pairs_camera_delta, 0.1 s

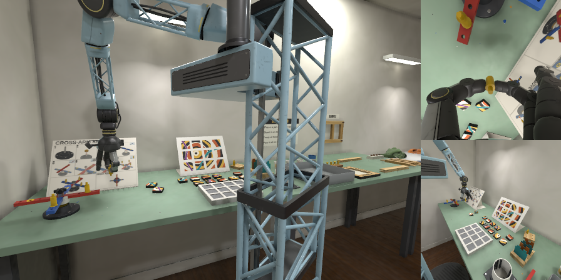R -491 152 941, -3 99 14, -71 -12 70, 11, tips 0 -20 157, 30 99 175, 0 14 159, -30 97 175. Base. Camera 392, 0 -99 -12

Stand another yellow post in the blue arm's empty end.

position x=-63 y=+9 z=-30 rotation rx=+0.1 ry=-9.5 rz=-0.5 grip=-11 thumb thumb_x=+0 thumb_y=+13 thumb_z=-6 index index_x=+0 index_y=+0 index_z=+0 middle middle_x=+0 middle_y=-23 middle_z=-15 ring ring_x=+0 ring_y=-3 ring_z=+1 | base forward=+0 left=+0 turn_left=+0.0
